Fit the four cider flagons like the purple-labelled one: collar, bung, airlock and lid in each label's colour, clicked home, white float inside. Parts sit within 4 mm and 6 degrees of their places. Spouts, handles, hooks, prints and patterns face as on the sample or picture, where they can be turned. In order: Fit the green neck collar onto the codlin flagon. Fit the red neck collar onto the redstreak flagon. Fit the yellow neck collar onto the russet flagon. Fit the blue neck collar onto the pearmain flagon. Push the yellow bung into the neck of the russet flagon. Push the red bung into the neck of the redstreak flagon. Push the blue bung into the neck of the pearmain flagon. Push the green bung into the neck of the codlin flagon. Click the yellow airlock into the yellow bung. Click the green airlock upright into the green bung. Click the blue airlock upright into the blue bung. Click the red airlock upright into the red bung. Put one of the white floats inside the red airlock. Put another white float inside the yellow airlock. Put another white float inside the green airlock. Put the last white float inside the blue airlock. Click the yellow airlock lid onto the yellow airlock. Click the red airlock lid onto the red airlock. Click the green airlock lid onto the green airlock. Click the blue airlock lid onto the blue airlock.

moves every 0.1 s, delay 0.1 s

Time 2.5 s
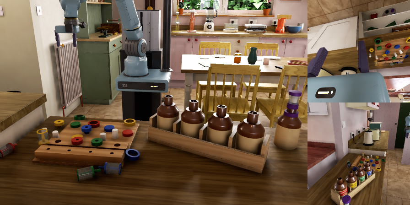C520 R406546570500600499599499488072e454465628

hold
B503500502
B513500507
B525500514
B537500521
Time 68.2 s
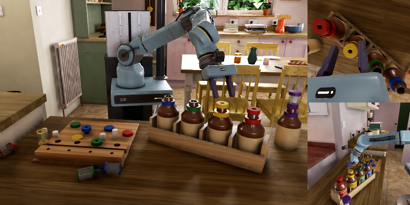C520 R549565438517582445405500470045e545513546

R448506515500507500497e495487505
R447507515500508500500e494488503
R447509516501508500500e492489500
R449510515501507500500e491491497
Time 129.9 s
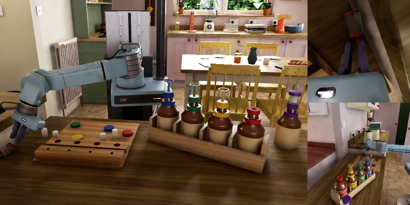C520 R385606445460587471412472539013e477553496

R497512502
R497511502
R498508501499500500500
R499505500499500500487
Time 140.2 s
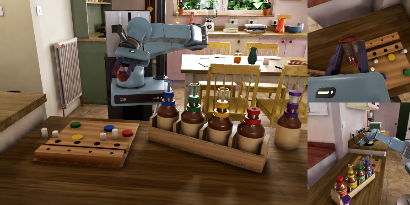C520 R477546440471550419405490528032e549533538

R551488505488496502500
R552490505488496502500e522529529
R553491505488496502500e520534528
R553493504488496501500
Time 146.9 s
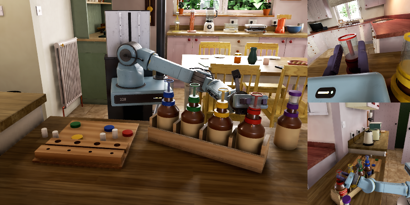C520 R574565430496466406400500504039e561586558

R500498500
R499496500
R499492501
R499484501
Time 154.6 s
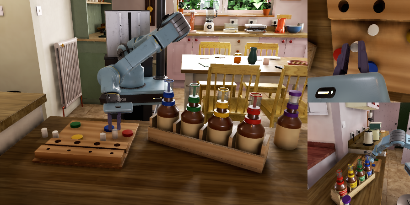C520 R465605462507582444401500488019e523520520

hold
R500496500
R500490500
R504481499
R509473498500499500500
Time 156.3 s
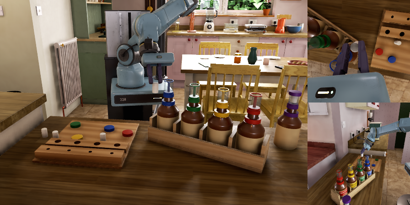C520 R503558453513582445403500478019e535496551

R546476489499496500500
R547480488499496500500
R549484488500496500500
R550488488500496499500e511515496
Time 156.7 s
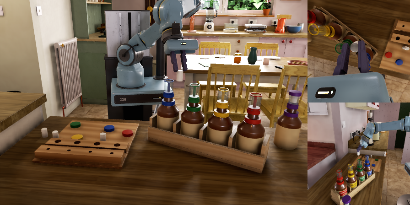C520 R525546448516582445404500472019e539498554

R550493488500496499500
R552498488500496500500
R550503488499496500500
R549507488499496500500
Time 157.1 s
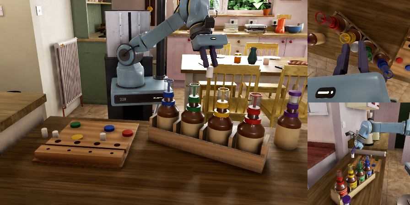C520 R547542443519583447406500466019e544506551

R548512489500496499500
R543513490500496499500
R531510492499497500500
R520507495499498500500
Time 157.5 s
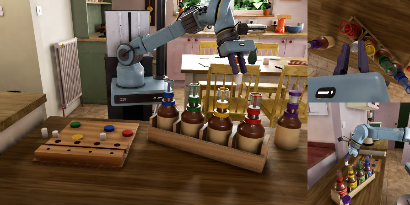C520 R568547438522582448408500461019e546515544

R509503498
hold
hold
hold
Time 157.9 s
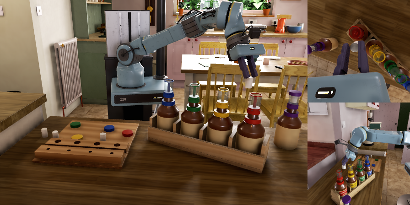C520 R573548437523582448408500460019e546519542

R501501497
R503502493
R506503487
R507504485
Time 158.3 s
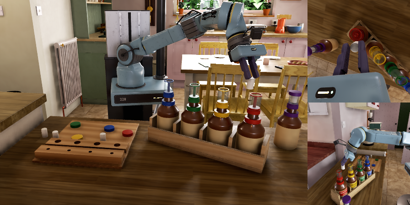C520 R574549435523582448409500460019e545520541

R506505487
R505505491
R503505495
R501506498
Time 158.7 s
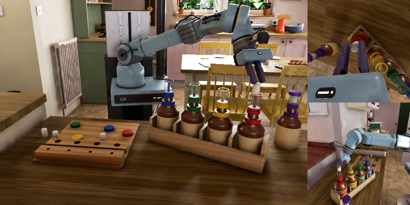C520 R577551430523582448408500460019e541524533

R500509500
R500512501
R500512500e505507502
R500511500e504507501
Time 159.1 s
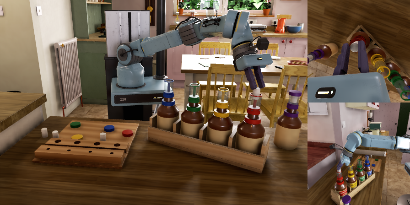C520 R577555430523582448409500460019e542526533

R500508500e503504501
R500504500
hold
R500501500
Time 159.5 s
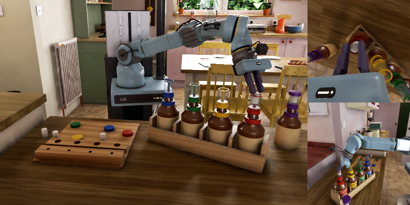C520 R577558430523582448409500460019e543528534

hold
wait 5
R499498501500500500509
R498496502
R491493504
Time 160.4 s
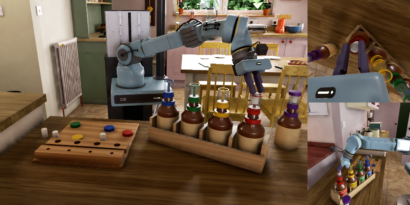C520 R576558430523582448409500460023e544528534

R481490508500501500500
R469489512500503500500
R459493515501504500500
R451496516501504500500e503477522
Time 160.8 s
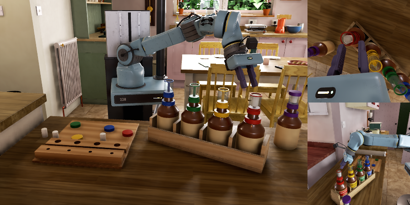C520 R569554433522582447408500461028e545521540

R450496517500504500500
R450498517500504501500
R450500516501505501500
R448501515501505500500
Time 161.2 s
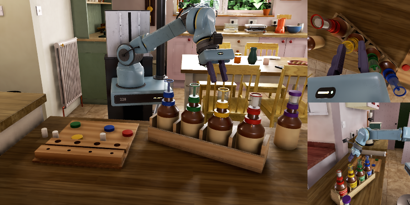C520 R547553440519582446406500467028e545511548

R450502514500505500500e492484506
R449504514500505500497e492487504
R450507513500505501500
R450507512500505501500
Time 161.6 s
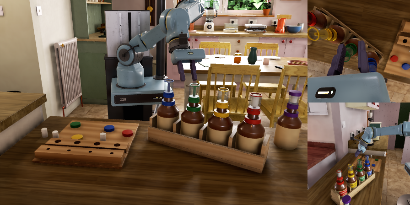C520 R528554446516582445404501473028e542503551

R450510512501506500500
R450513511501506500500
R451516510500506500500
R452519509500506500500e488499485
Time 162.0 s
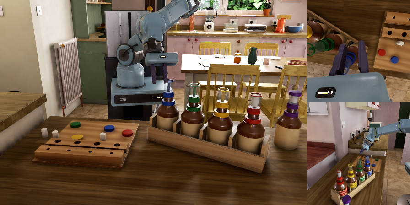C520 R505558451511582444402501481025e536498549

R454521508500506500500e488504481
R454525506500506500500
R456528505500506500500
R458532503501507500500
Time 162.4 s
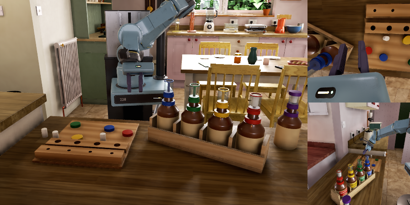C520 R482568455506582443400500491025e530498542

R461533501501507500500
R464536500500506500500
R466539499500506500500e490531469
R472539497500506500500
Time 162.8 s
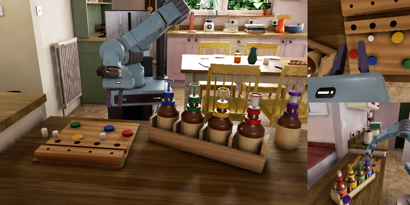C520 R464583456500582443400501501025e523506529

R477537497500505501500
R484529498500503500500
R493519499500501500500
R498510500
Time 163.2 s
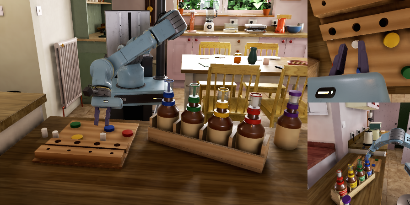C520 R454598455496582443400500508025e519519518

hold
hold
hold
R501502500
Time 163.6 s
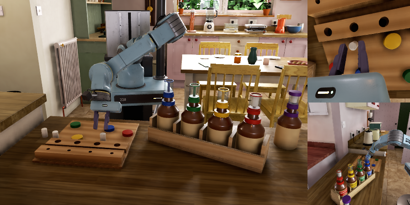C520 R453601455495582443400500508025e519521517

R503505500
R504508500
R504510500
R502509500
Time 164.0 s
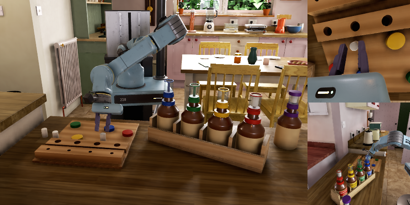C520 R455603455495582443400500508025e520522517

R501505500500500500492
R500502500
R501501499
hold
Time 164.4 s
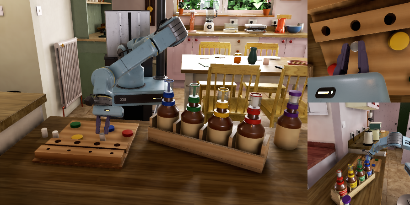C520 R455605455495582443400500508019e520524516

R502501500
R501501500500500500497
hold
hold
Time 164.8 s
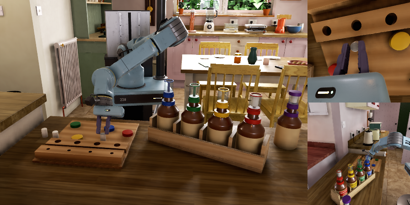C520 R456605454495582443400500508019e521524516

R500497500
R500491500
R503480500
R507471499500499500500e503479512
R513463499500497500500e505473518
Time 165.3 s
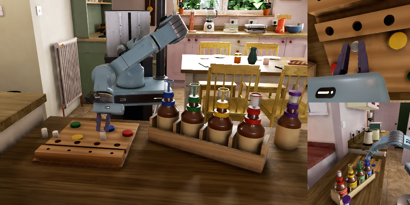C520 R456601454495582443400500508019e521520518

R518458498500496500500e505468523
R523455498500495500500e506467527
R526457498500495500500e507471527
R531457498500494500500e508474528
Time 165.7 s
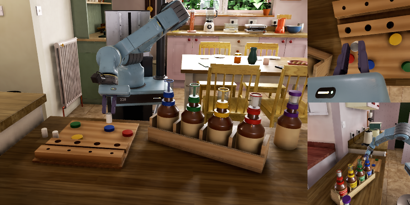C520 R462586454498582443400500504019e523508527

R533460498500494500500
R536463497500494500500
R538466497500494500500
R541469497500494500500
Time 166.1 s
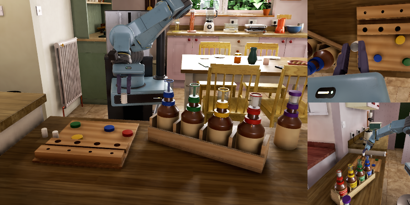C520 R478565453504582443400500493019e527497540

R544473497500494500500
R546477497500494500500
R548480497499494500500
R549485497499494500500
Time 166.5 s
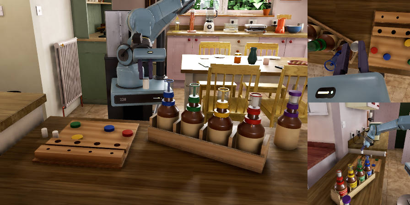C520 R495554452508582444401500485019e532494549

R551489497500494500500e517509512
R552492497500495500500
R552495497500495500500
R551498498500495499500
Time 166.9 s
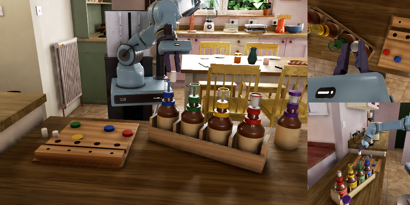C520 R517548451513582445403500477019e539497555

R551501497500495499500
R551503497500495500500
R545504498500495500500
R534503499
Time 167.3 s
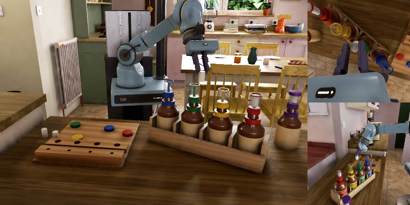C520 R542548450518582446405500469019e545503557

R521501499499498500500
R510501499
hold
hold
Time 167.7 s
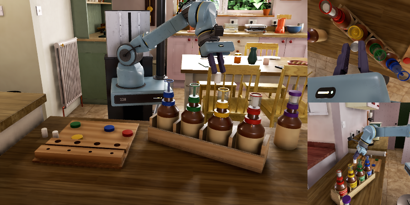C520 R553548449520582446406500465019e548506558

hold
hold
R501500497
R503501493
R505503488
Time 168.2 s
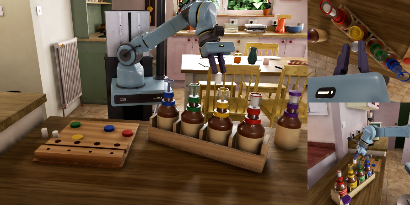C520 R553548449520582446406500465019e548506557

R506504485
R506504486
R504504491
R502505496e502507495
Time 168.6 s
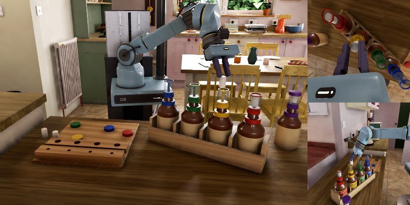C520 R555550443520582446406500465019e547510552

R501507499e503506498
R501510500e503505499
R499511500e502504500
R500512500e502504500
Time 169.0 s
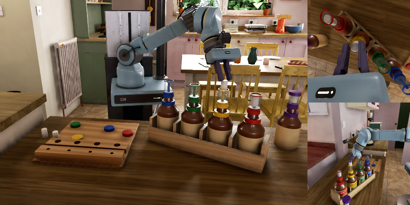C520 R556553442520582446406500465019e548513550

R501511500e503505499
R500508500
R500505500
hold
